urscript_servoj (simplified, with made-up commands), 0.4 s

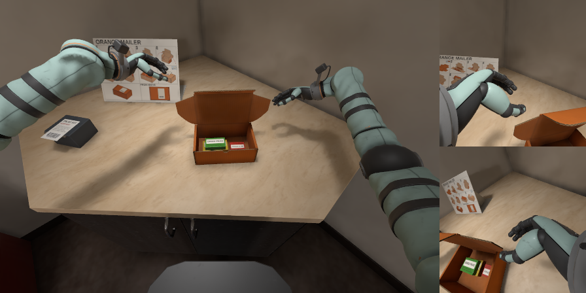R joints 63 35 -11 42 114 -92 55, 650 -215 172, -23 87 -44, 92 6 -38, 35, tips 13 16 104, 18 63 105, 3 63 105. L joints 64 64 -42 97 82 -47 88, 615 170 297, 24 -76 -60, -97 -21 -13, 34, tips 12 -16 104, 17 -63 105, 3 -63 105. Torso joints 315. Base. Head 0 45. Camera 106 0 533, 67 0 -74, 0 -100 0
right: servoj([1.0965, 0.6177, -0.1997, 0.7321, 1.9822, -1.6080, 0.9550])
right: rq_move(145)
right: set_thumb([0.013, 0.016, 0.104])
right: set_index([0.018, 0.063, 0.105])
right: set_middle([0.003, 0.063, 0.105])
left: servoj([1.1153, 1.1195, -0.7304, 1.6857, 1.4294, -0.8206, 1.5433])
left: rq_move(147)
left: set_thumb([0.012, -0.016, 0.104])
left: set_index([0.017, -0.063, 0.105])
left: set_middle([0.003, -0.063, 0.105])
set_torso([0.315])
set_base([0.000, 0.000, 0.0000])
set_head([0.0013, 0.7802])

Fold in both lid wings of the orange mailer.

right: set_thumb([0.013, 0.015, 0.104])
left: servoj([1.0597, 1.0456, -0.7443, 1.4619, 1.8580, -0.8831, 1.2634])
left: rq_move(146)
set_base([0.000, 0.000, -0.0002])
